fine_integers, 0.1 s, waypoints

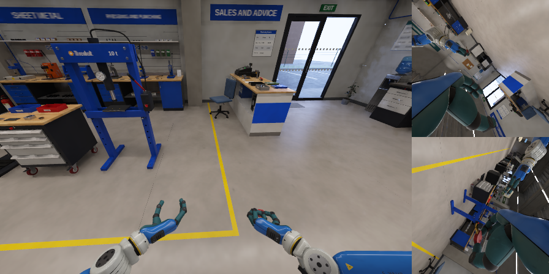R 452 -217 949, 93 -16 -34, 18 98 0, 11, tips 17 27 107, 18 64 108, 6 44 67. L 452 133 990, 100 0 -9, 0 100 0, 59, tips 15 -10 125, 21 -84 126, 4 -84 125. Base. Head 0 32. Camera 143 0 1488, 85 0 -53, 0 -100 0
45171,-21713,94915,1715,19142,-1144,1133,1705,2749,10686,1754,6396,10806,621,4368,6734,45179,13279,98968,5,16596,14,5928,1528,-981,12470,2103,-8396,12552,423,-8422,12524,0,0,0,9,5598

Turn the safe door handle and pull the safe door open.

45151,-21782,94916,1723,19160,-1134,851,1650,2876,10588,1866,6019,10711,622,4367,6721,45154,13207,98990,-54,16592,14,5943,1534,-950,12470,2100,-8432,12560,420,-8295,12486,9241,125,45,-126,5553
